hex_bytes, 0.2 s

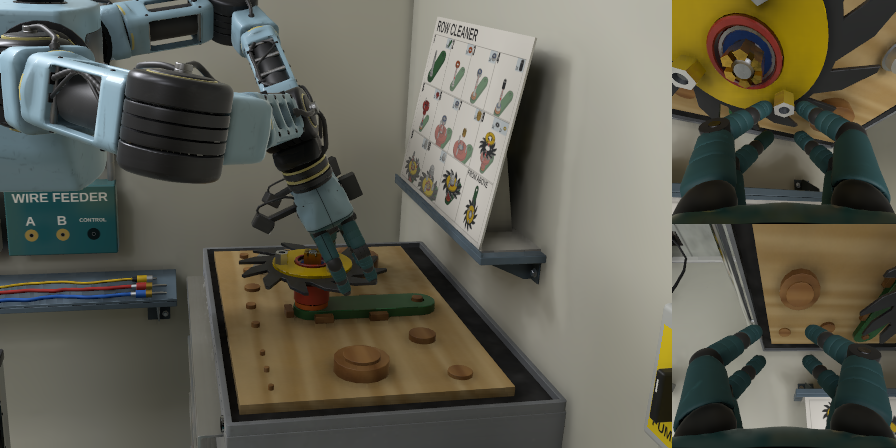R 35 385 1026, 42 91 8, -19 0 98, 42, tips 19 -29 131, 19 29 131, -19 28 131, -19 -29 131. L 9 428 1311, 32 92 21, -54 0 84, 23, tips 18 19 131, 19 -19 131, -19 -19 131, -19 19 131. Base. Camera 563, 1 30 95, 100 -4 0

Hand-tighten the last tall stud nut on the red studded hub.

8007FB801800800800A168008008008008008008008008008008008008168577FD5F1800319CDD8008008008008008008007F3803800800800800800800
